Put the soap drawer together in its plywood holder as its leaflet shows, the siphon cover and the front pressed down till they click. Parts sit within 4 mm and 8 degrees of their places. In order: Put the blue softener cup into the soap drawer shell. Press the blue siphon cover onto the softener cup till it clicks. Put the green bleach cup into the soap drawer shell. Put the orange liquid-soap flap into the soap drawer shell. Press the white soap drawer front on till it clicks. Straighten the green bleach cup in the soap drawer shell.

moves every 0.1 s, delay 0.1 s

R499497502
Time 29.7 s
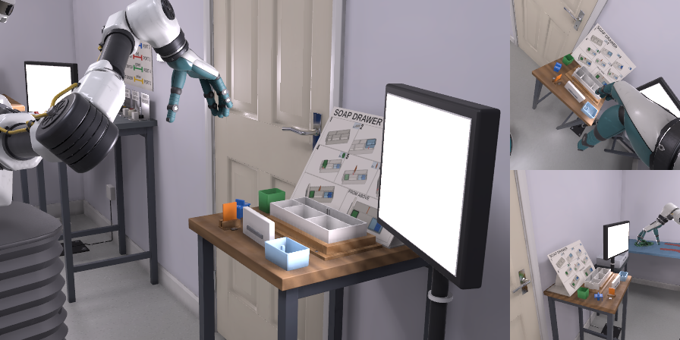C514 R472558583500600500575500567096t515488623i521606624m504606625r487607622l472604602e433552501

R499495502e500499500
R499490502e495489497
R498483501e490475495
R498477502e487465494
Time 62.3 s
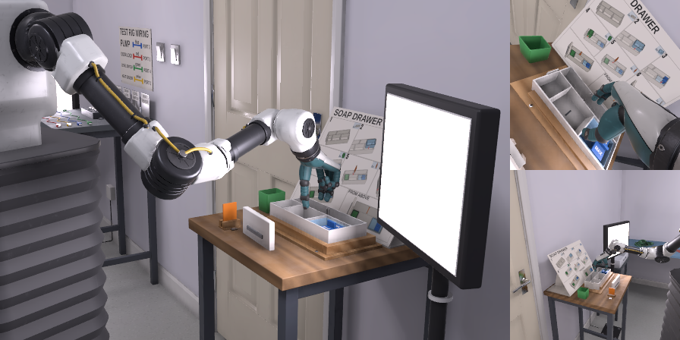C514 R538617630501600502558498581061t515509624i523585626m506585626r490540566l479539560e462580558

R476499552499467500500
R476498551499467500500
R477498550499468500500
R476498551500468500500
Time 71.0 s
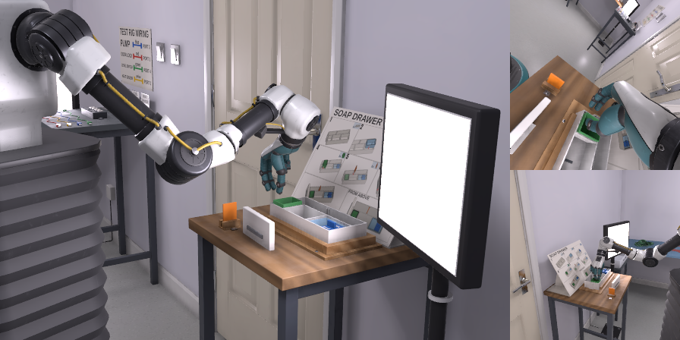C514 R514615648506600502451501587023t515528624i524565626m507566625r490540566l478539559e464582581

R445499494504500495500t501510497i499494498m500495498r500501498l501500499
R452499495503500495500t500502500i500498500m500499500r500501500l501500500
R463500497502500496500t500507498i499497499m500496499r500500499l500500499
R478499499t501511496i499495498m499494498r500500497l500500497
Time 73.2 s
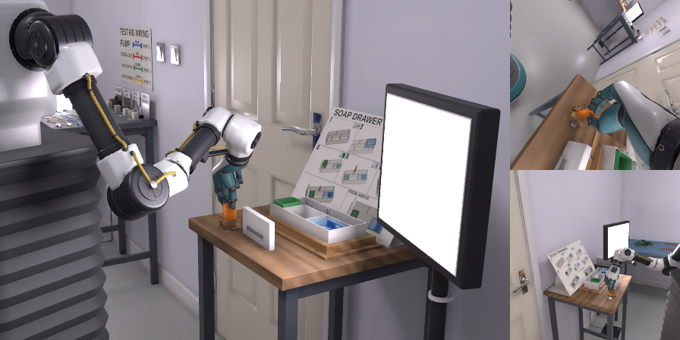C514 R488625645515598509450500586008t515535624i523558626m506559625r490540566l479539559e445594563

Rt499504500i500494499m500495500
Ri500495500m500495500
Rt500502499i500499499m500499499
Rt501509497i499496498m500497498r500500498l500500499
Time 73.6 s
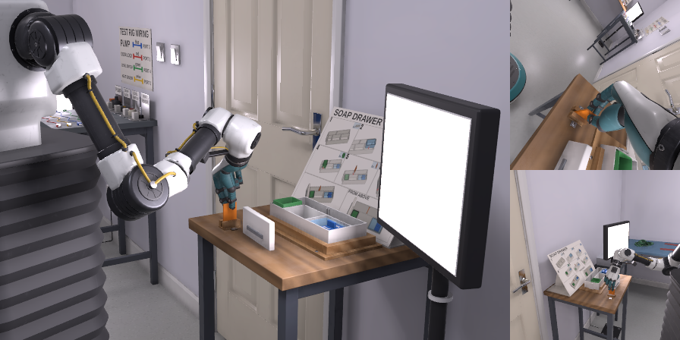C514 R488625645515598509450500586002t515537625i524553626m506554626r490540566l479539559e445594563

Rt502515494i498493496m499495496r500500497l500500497
Rt502516494i498492497m499493497l501500497
R499494501t502516494i498491496r500500497
R499484501m500493497r500500497l501501498
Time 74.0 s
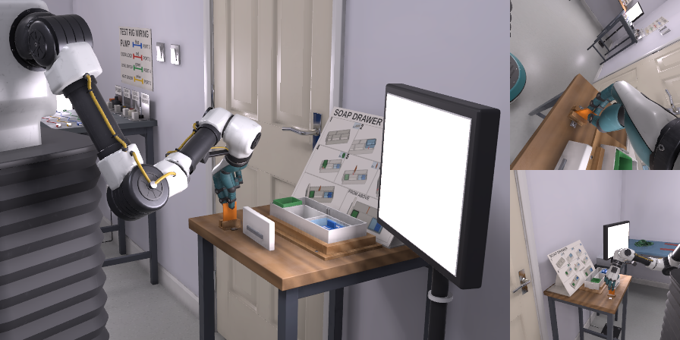C514 R488625645515598509450500586000t515539624i524553625m506554625r490540563l479539557e445594563

R501474501l500500498
R504469501499500500500r500500497l500500498
R515468501497500499500i497492497l500500498
R528469501495500497500r500501497l500501498
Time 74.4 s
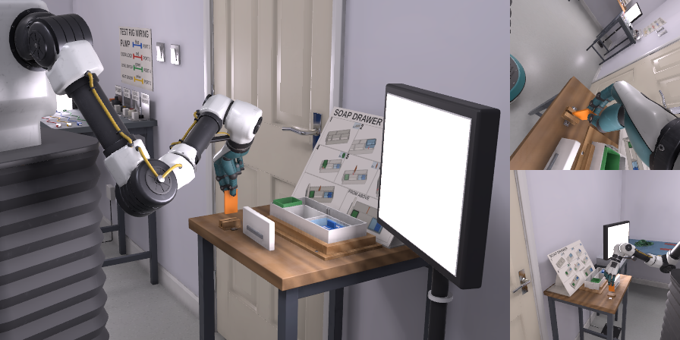C514 R489615645516598508449501586000t515539624i524552625m507553625r491540560l479540554e449592563

R544477501492500495500
R556488501490500494500
R563496502488500494500r499501499l500501498
R565499501488500493500
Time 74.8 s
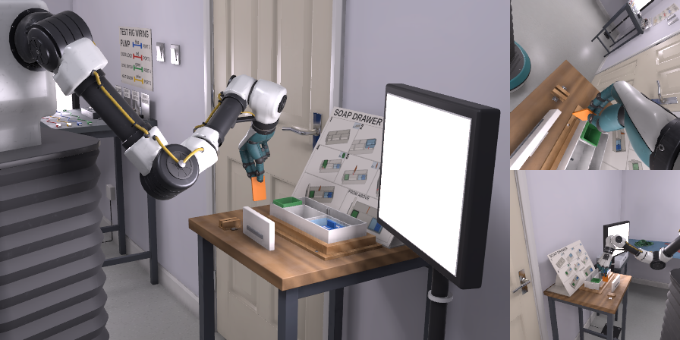C514 R509608645522598497450514586000t515539624i524553625m507553625r491541558l479541552e459586574

R562500501488500493500
R557502500489501493500i498491496r500501499
R548504501490500493500
R535505500493500494500
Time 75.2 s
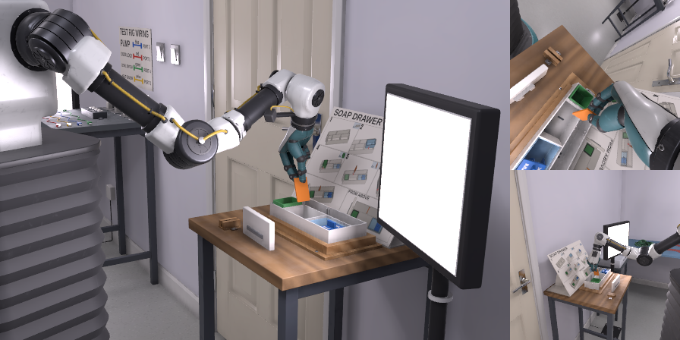C514 R534609645529594482453531583000t515539624i524552625m507553625r490542556l478542551e468577595

R521504500495500496500
R509502499
hold
R498499500
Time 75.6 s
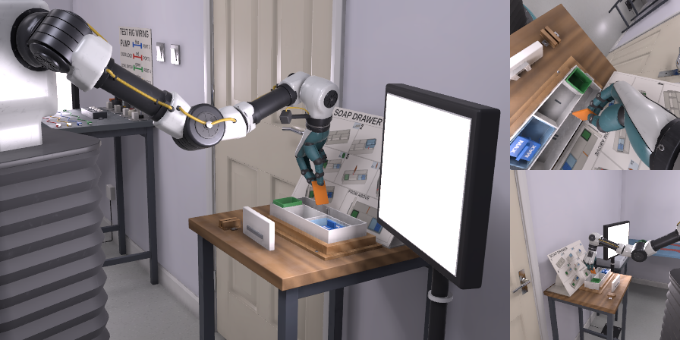C514 R543610644533592476454537580000t515539624i524552625m507553625r490542556l478542551e471569604

hold
hold
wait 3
R498497499
hold
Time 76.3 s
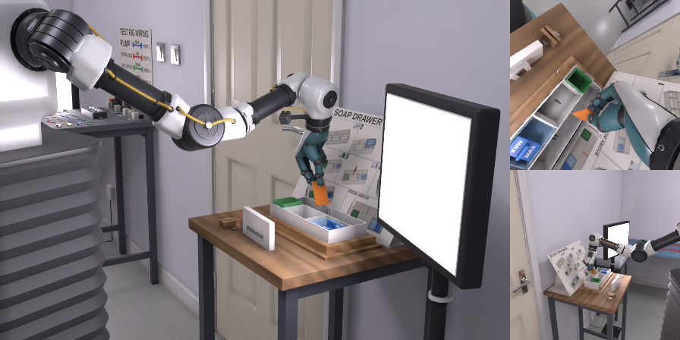C514 R543611644533591476454537580000t515539624i524552625m507553625r490542556l478542551e471569604

hold
hold
R498501499503501499500
R499503498505502499500
R499505497504501500500
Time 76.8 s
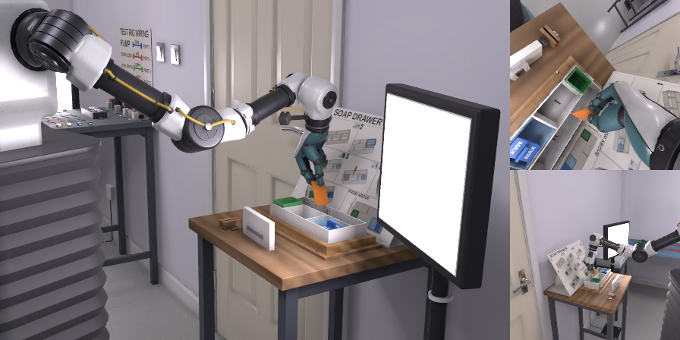C514 R542611644534592478455536582000t515539624i524552625m507553625r490542556l478542551e471570603

R499504498502500500500
R498504500
R498502501
R497500503
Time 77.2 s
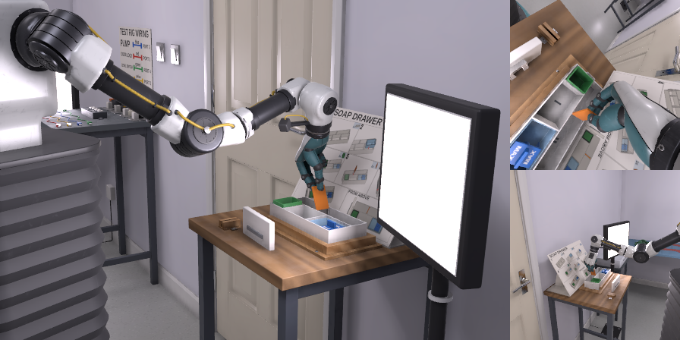C514 R543614644533592481455534583000t515539624i524552625m507553625r490542556l478542551e470571600

R497499502502500500500
R500498496509500505500t503515495
R504497488517500510500
R507497484521500513500
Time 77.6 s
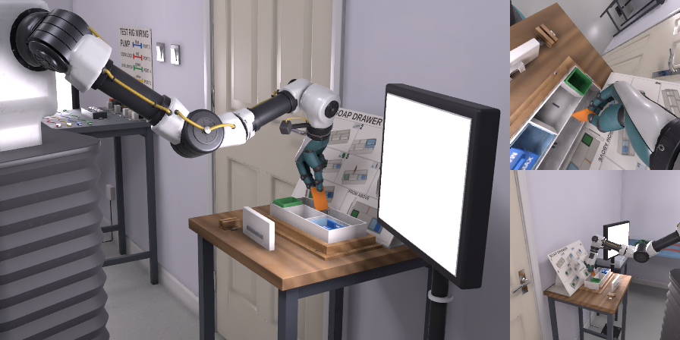C514 R542614644529595488454525585000t515539624i524552625m507553625r490542556l478542551e471571599

R507498486520500511500
R504498492513500507500
hold
hold
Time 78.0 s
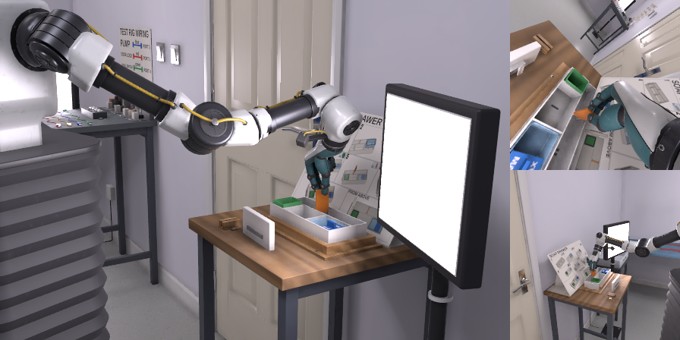C514 R545614640517598510452500588000t516539624i524553625m507553625r490542556l478542551e477566589

hold
hold
hold
hold
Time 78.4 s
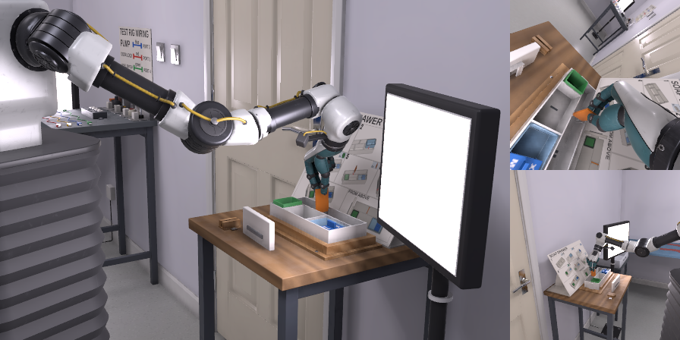C514 R545614640517598510452500588000t516539624i524553625m507553625r490542556l478542551e477566589

R498498498
hold
hold
hold
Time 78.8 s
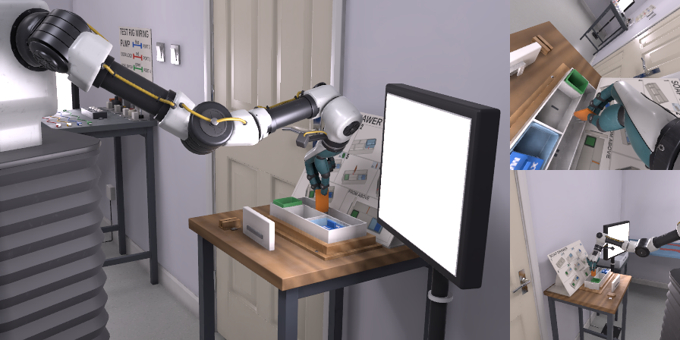C514 R545614640517598510452499588000t516539624i524553625m507553625r490542556l478542551e477566589

R499503498502501501500
R500508497503501502500
R500513497
R499513499
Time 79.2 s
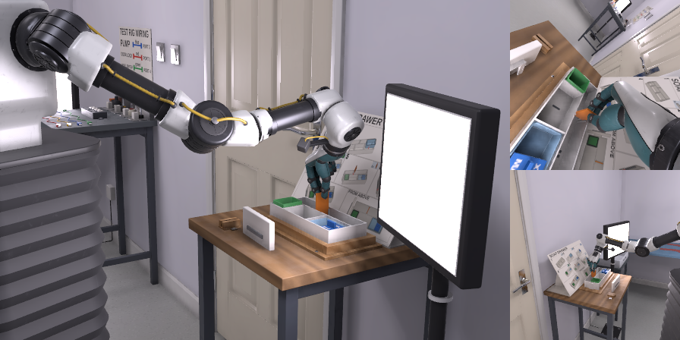C514 R545617639515598512453496588000t516539624i524553625m507553625r490542556l478542551e477566588

R498512500
R498509500
R497507499
R498504499
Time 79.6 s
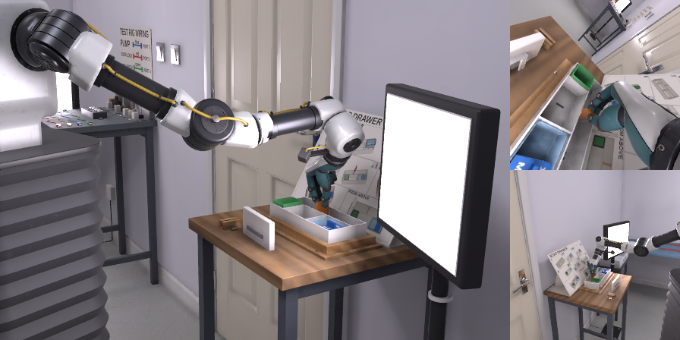C514 R545622639515598512453496588000t516539624i524553625m507553625r490542556l478542551e477565591

hold
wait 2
Rt502508497i499495498m499497498
Rt499500500i500499500m500499500
Rt500498500i500502500m500502500
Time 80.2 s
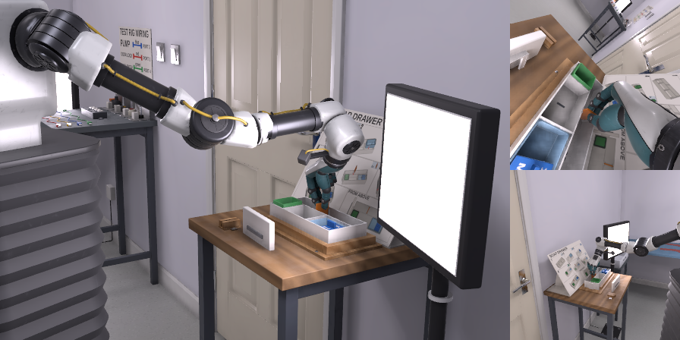C514 R545623639515598512453496588000t516539624i524553625m506554625r490542556l478542551e477565591

Rt500496500i500504500m500504500
Rt500494500i500507500m500507500r500499502l500499501
Ri500508500m500506500r500497503l500498505
R497497500t500498500i500505500r500499506l500499504
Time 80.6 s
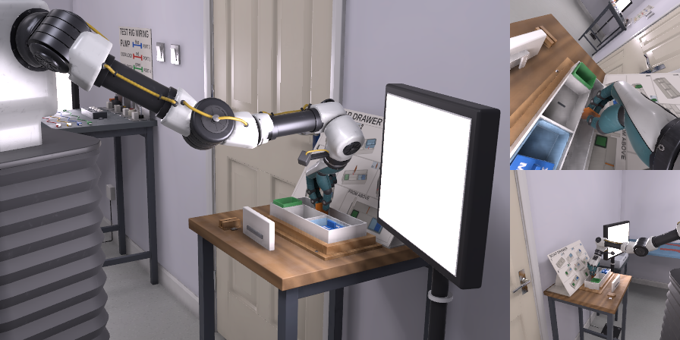C514 R545624639515598512453496588010t515534624i524559625m507559625r490542557l478541551e477565591

Ri500501500r500499504l501498504
Rr500500503l501499504
Rr500500502l501499504
Rr500500502
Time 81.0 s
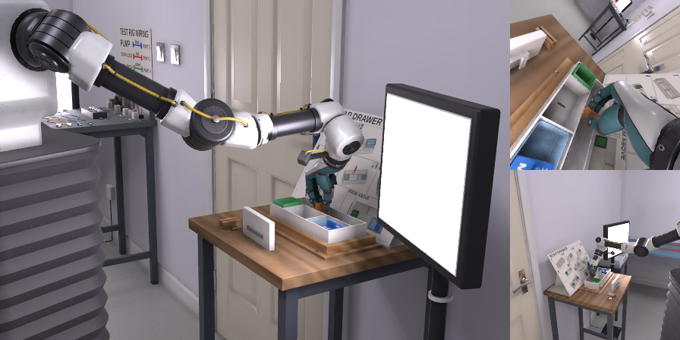C514 R545623639515598512453496588014t515533624i524561625m507562625r490540562l479539557e477565591

Rr500500502
Rr500500502
Rr500500502
hold
R497497500
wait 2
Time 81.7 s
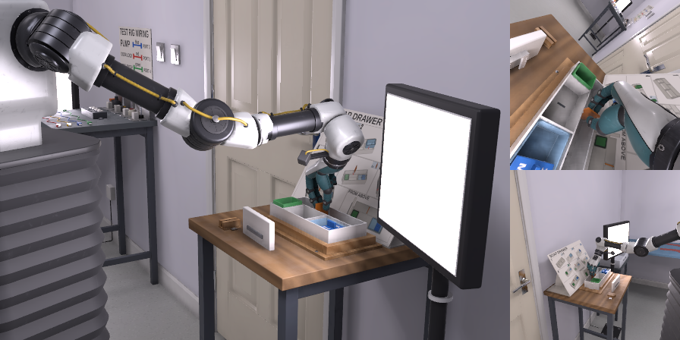C514 R545623639515598512453496588014t515533624i524561625m507562625r490540566l479539559e477565591

hold
R498486500t500493500i500507500m500506500
R497475500501501500500
R493473497501506500500
